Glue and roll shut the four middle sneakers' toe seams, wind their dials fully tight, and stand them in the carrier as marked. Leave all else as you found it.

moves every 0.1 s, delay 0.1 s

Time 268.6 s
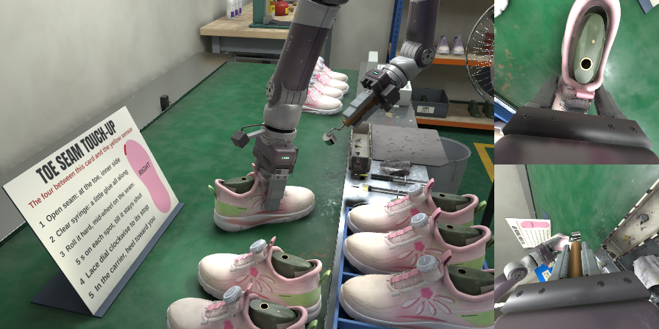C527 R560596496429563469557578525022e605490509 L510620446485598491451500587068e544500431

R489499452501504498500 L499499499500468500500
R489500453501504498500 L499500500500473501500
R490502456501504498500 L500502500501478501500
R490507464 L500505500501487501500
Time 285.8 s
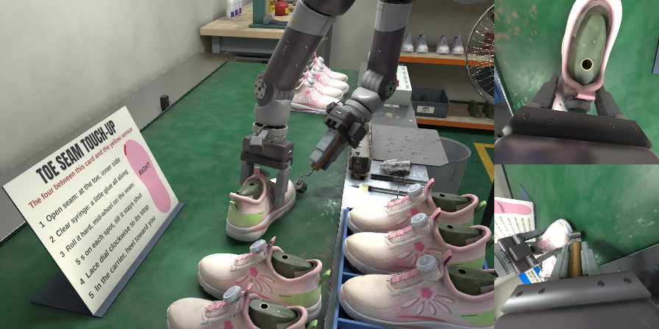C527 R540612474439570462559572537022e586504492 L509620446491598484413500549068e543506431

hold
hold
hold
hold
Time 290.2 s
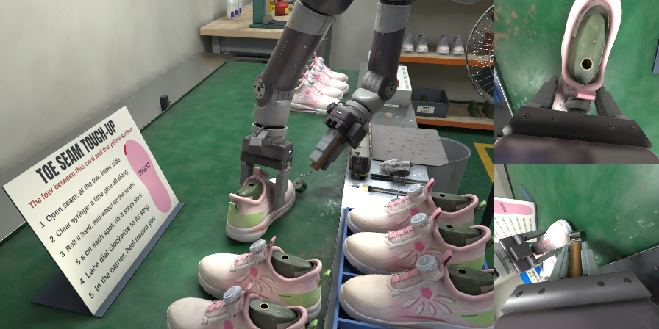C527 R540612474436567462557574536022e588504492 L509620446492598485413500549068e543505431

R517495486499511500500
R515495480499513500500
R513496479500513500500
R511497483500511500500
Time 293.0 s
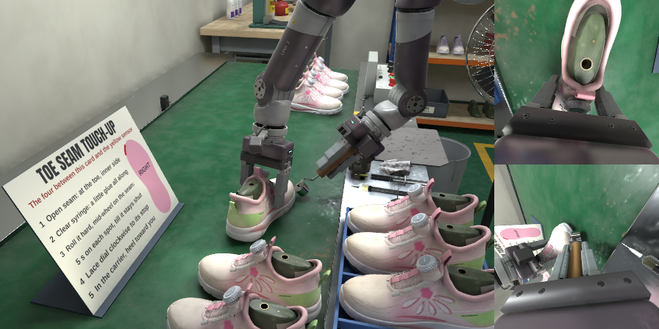C527 R542612466428568490567573514022e587504472 L509620446491598484413500549068e543506431

R502499500
R507498500
R505500499
R497503498
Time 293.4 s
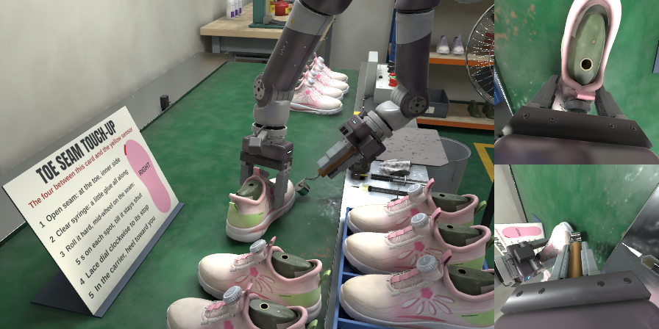C527 R544612465426567489565574515022e588504472 L509620446491598485413500549068e543505431

R489503498
R487502499
R485502499
R483503499
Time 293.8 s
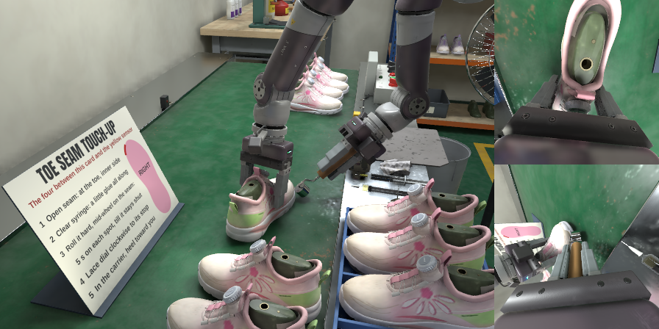C527 R542612465427567489566574514022e587504472 L509620446491598484413500549068e543506431

R483503499
hold
hold
R483503499
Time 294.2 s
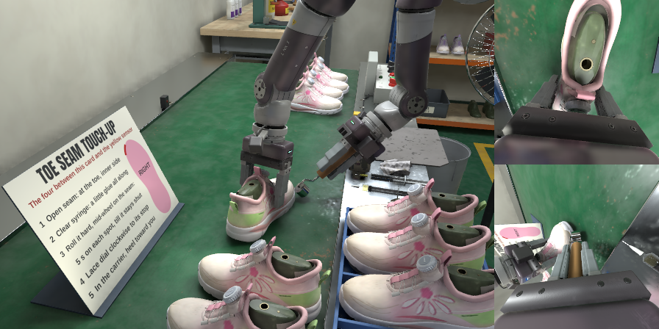C527 R542612465428568490567573514022e587504471 L509620446491598484413500549068e543506431

R482503499
hold
R481503499
hold
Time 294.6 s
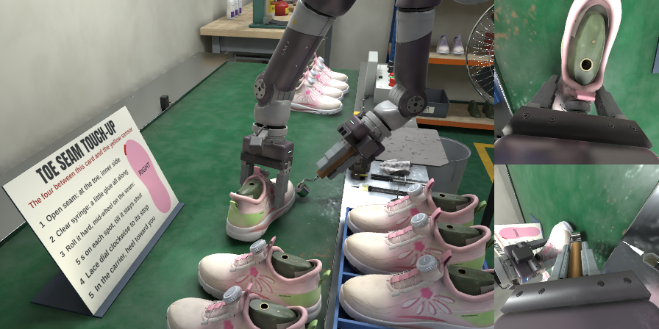C527 R542612465428569490567573514022e587504471 L509620446491598484413500549068e543506431

hold
R480504499
hold
hold
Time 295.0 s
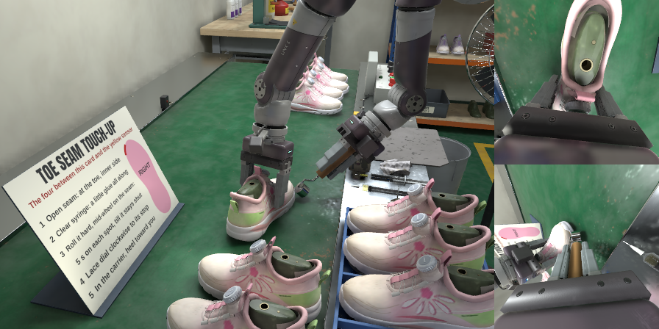C527 R542612465428569489568572514022e587503471 L509620446491598484413500549068e543506431

hold
hold
hold
hold
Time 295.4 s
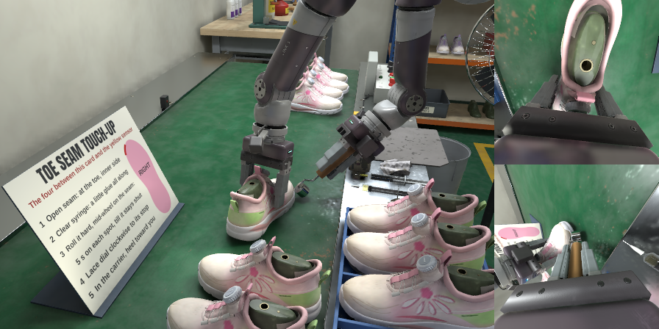C527 R542612465429569489568572514022e587503471 L509620446491598484413500549068e543506431

hold
hold
hold
hold
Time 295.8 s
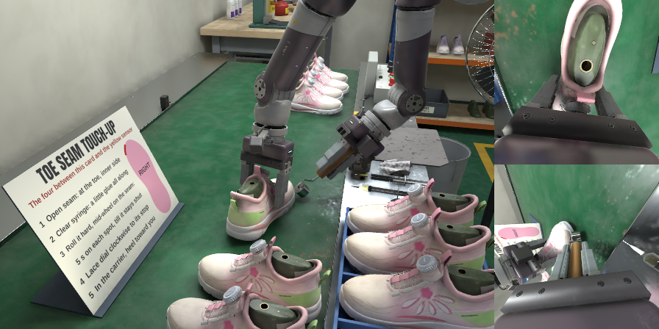C527 R542612465429569489568572514022e586503471 L509620446491598484413500549068e543506431

hold
R480504498
hold
hold
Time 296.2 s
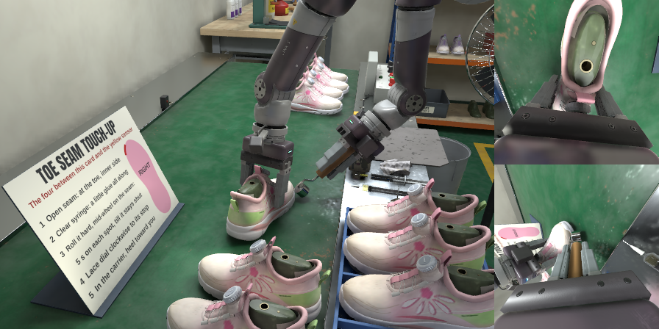C527 R542612465429569490568572514022e586503471 L509620446491598484413500549068e543506431

hold
hold
hold
hold
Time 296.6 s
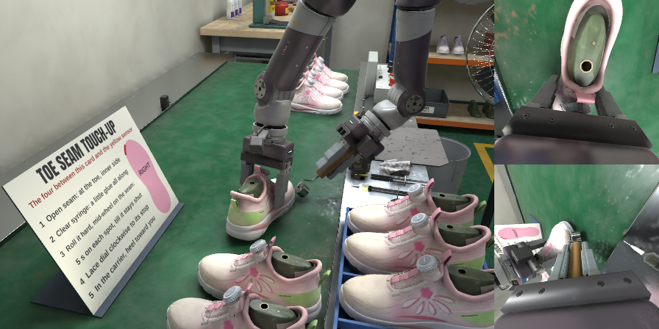C527 R542612465429569490568572514022e586503471 L509620446491598484413500549068e543506431

hold
hold
hold
hold
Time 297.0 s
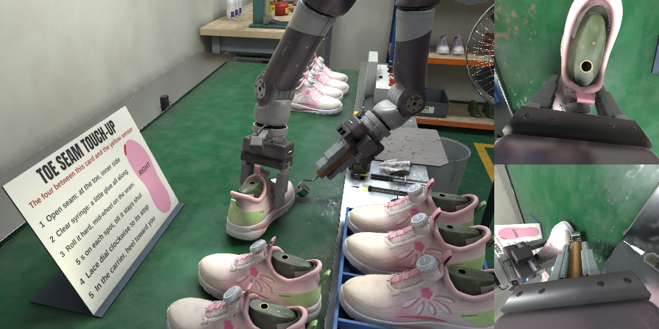C527 R542612465429569490568572514022e586503471 L509620446491598484413500549068e543506431

hold
hold
hold
hold
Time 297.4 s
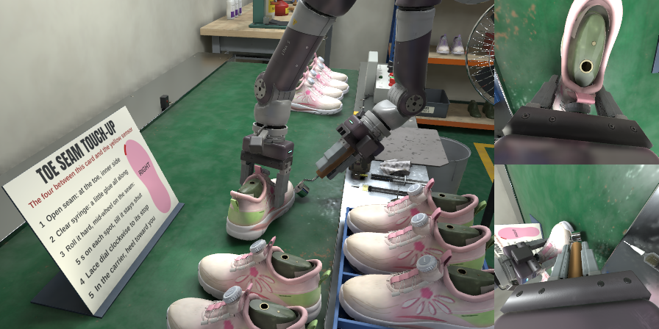C527 R542612465429569490568572514022e586503471 L509620446491598484413500549068e543506431

hold
hold
hold
hold
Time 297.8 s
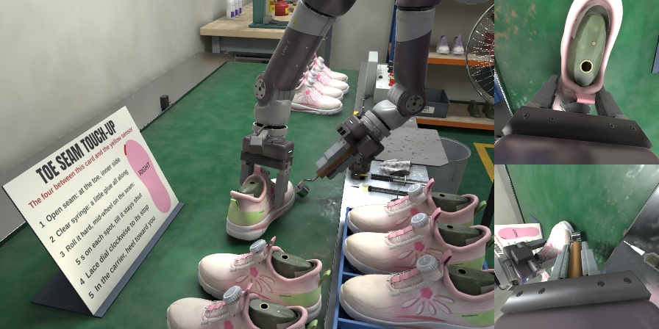C527 R542612465429569490568572514022e586503471 L509620446491598484413500549068e543506431

hold
hold
R480504499
hold
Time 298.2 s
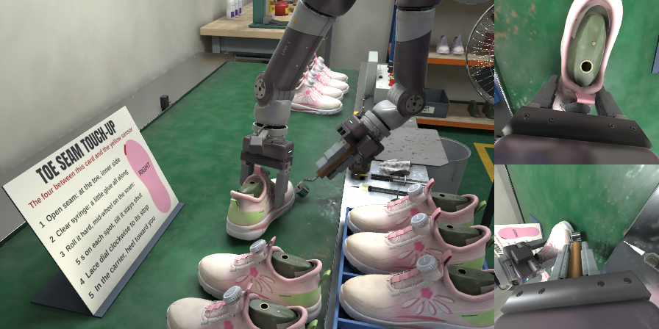C527 R542612465429569490568572514022e586503471 L509620446491598484413499549068e543506431

hold
hold
hold
hold
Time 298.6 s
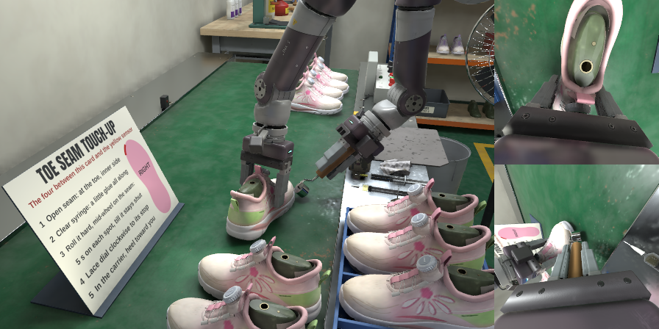C527 R542612465429569489568572514022e586503471 L509620446491598484413499548068e543506431

hold
hold
hold
hold
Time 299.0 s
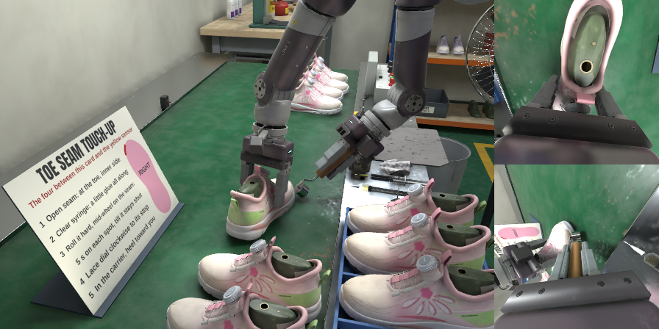C527 R542612465429569489568572514022e586503471 L509620446491598484413499548068e543506431

R480504498
hold
hold
hold
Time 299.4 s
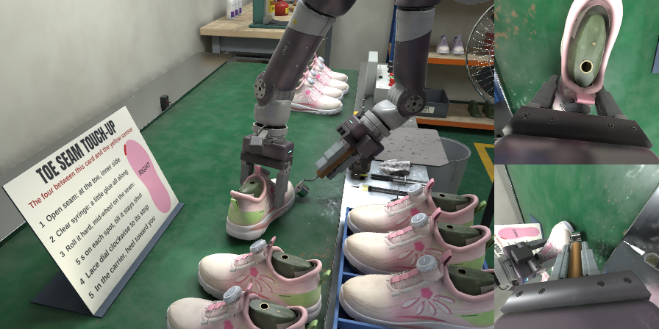C527 R542612465429569490568572514022e586503471 L509620446491598484413499548068e543506431

hold
hold
hold
hold
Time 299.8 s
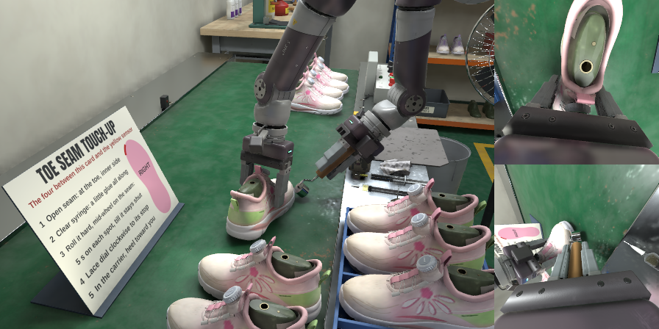C527 R542612465429569490568572514022e586503471 L509620446491598484413499548068e543506431

hold
R487503500
R494501501
R504498502499496503500
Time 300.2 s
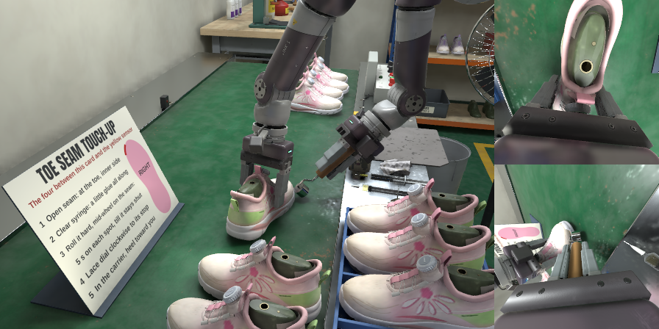C527 R542612465428568489567573515022e587504472 L509620446491598485413499548068e543505431

R514495502499493502500
R519493502499490500500
R515491502499490500500
R507495502499493500500
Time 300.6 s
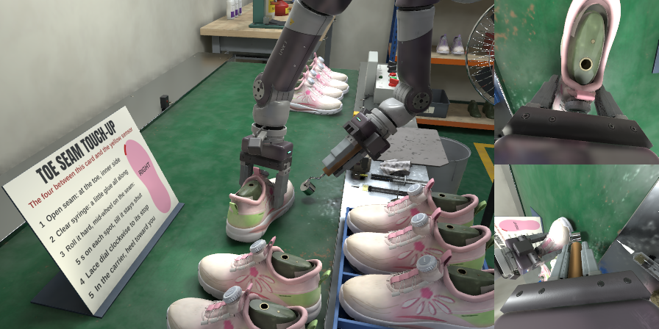C527 R547610465428567481564574521022e589501478 L509620446491598485413500549068e543505431

R502499501
hold
hold
hold
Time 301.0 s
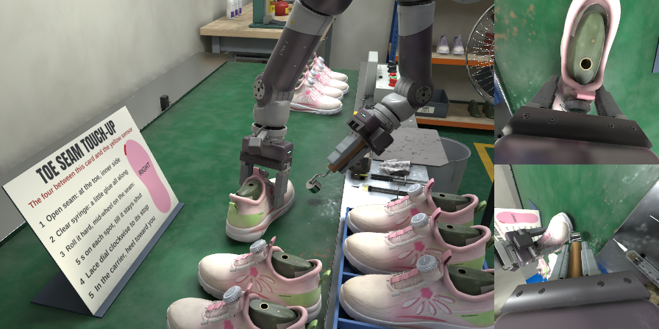C527 R548609466429567477563574523022e589501480 L509620446491598485413500549068e543505431

hold
hold
R497500504500498500500
R494501508500495500500
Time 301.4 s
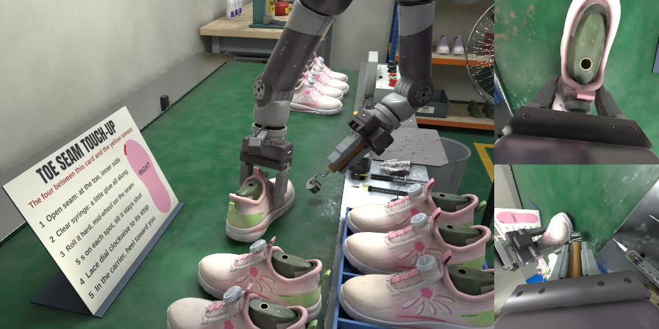C527 R548609466429567477563574523022e589501480 L509620446491598485413500550068e543505431

R491503513500492500500
R488504517500489501500
R487504520500488501500
R487504520500488501500
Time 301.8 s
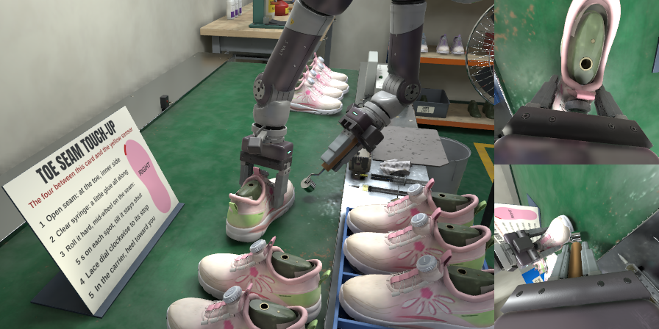C527 R544610471433567468559575532022e589503490 L509620446491598485413500550068e543505431

R488504518501489500500
R489504514501491500500
R489503506500494500500
R489502499
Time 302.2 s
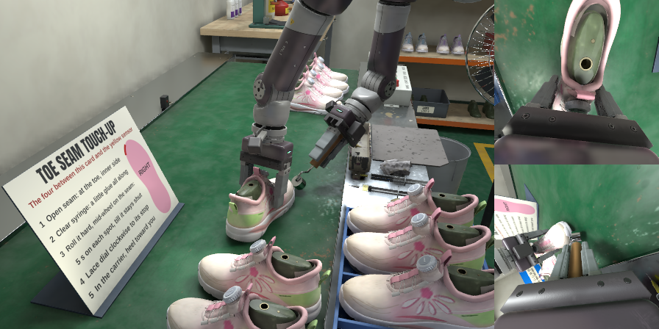C527 R538612478438567459553574541022e587506496 L509620446491598485413500550068e543505431

R490502495
R487502493
R486503491500499501500
R485503490
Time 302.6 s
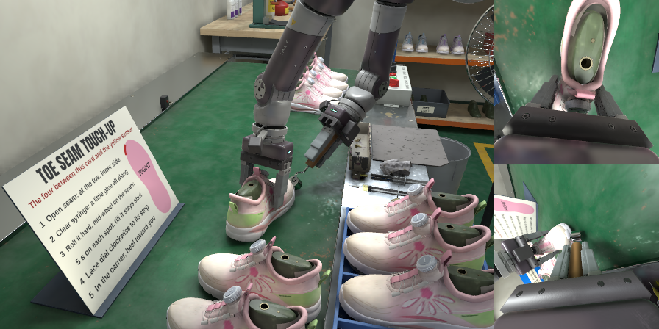C527 R537612478439568459554573542022e586505495 L509620446490598484413500550068e543506431

hold
R486504490
R486504490
hold
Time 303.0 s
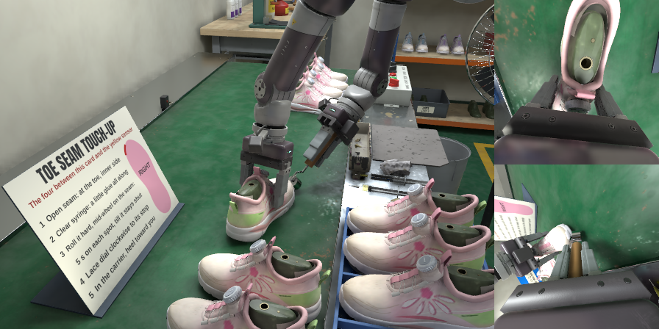C527 R536612478440569460555572542022e586505494 L509620446490598483413500549068e543506431

R487504490
R491503493
R495501496
R502500498
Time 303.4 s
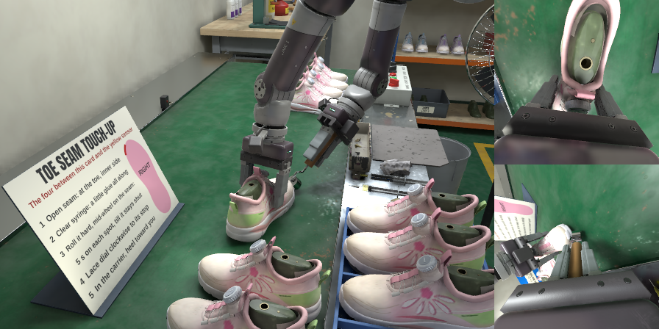C527 R536612478440569460554572543022e586505495 L509620446491598484413500549068e543505431

R506499501
R504500499
R499502496
R492502494
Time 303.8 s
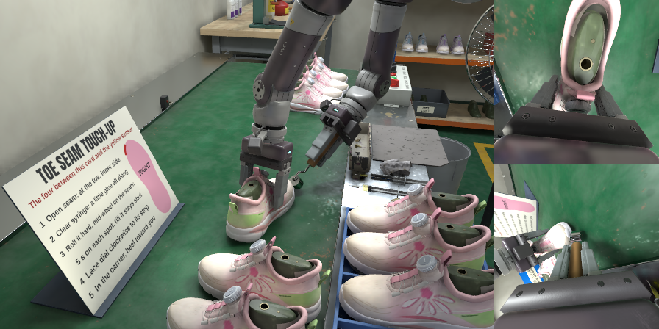C527 R538612477439567458552574542022e587506496 L509620446491598485413500549068e543505431

R489501492
R487502491
R486503490
R486503490
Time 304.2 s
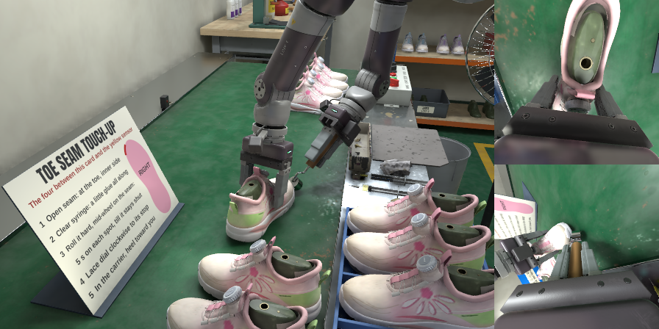C527 R537612477439569460554572542022e586505494 L509620446490598483413500549068e543506431

hold
hold
hold
R491502494
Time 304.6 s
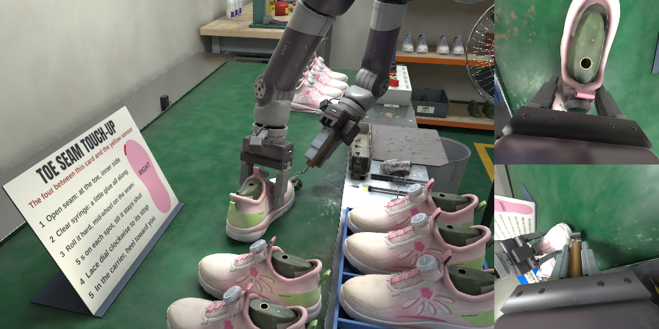C527 R537612477440569461555572542022e586505494 L509620446490598483413500549068e543506431

R496500497
R502499500
R506499501
R504501500
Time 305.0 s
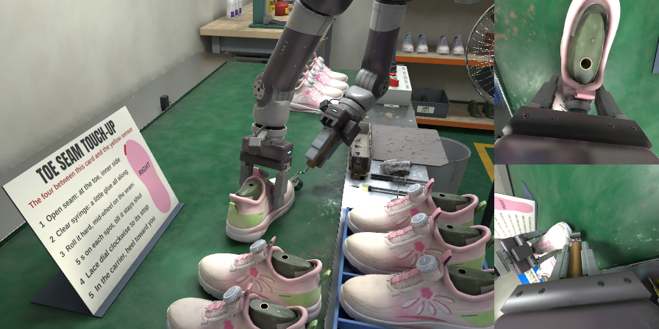C527 R538612477439567458553574542022e587505496 L509620446491598485413500549068e543505431

R498503497499500500500
R492502494
R489502493
R486502492
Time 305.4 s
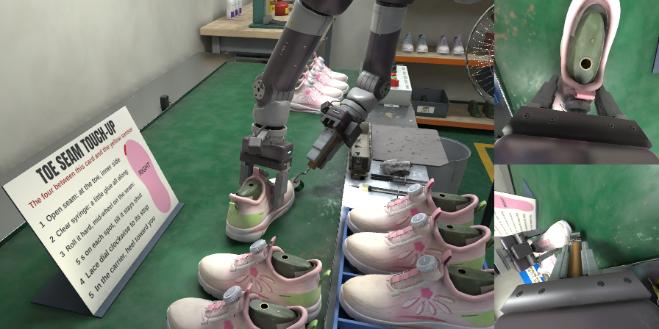C527 R538612476439568458553574542022e586506495 L509620446491598484413500549068e543506431

R484503492
hold
hold
hold
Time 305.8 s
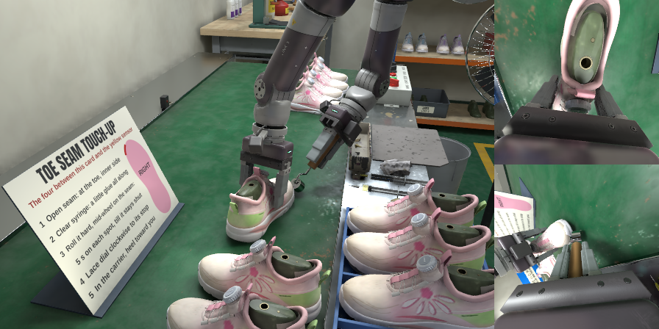C527 R538612475441569458555572542022e586505494 L509620446490598483413500549068e543506431

hold
hold
hold
hold
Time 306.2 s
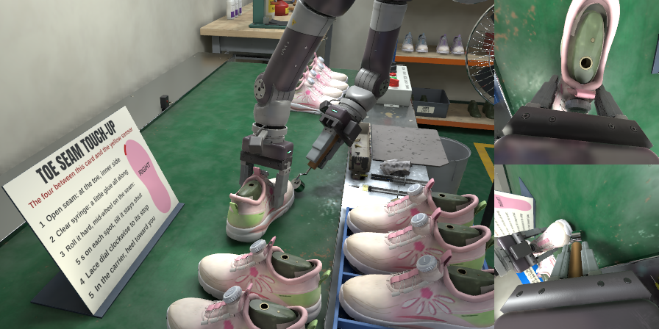C527 R538612475441569458555572542022e586505494 L509620446491598484413500549068e543506431

hold
hold
hold
hold
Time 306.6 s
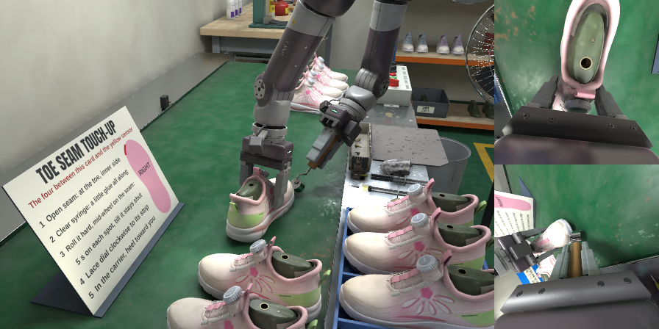C527 R538612475441569458555572543022e586505494 L509620446491598484413500549068e543506431

hold
hold
hold
hold
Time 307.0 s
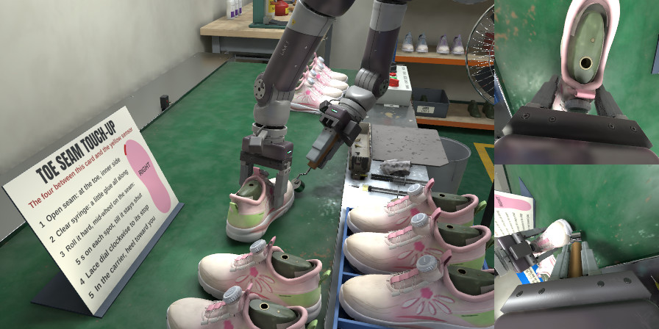C527 R538612475441569458555572543022e586505494 L509620446491598484413500549068e543506431

hold
hold
hold
hold
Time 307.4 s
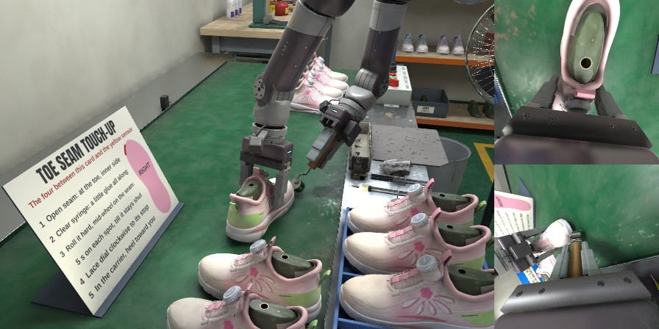C527 R538612475441569458555572543022e586505494 L509620446491598484413500549068e543506431

hold
R484504494
hold
R485504494
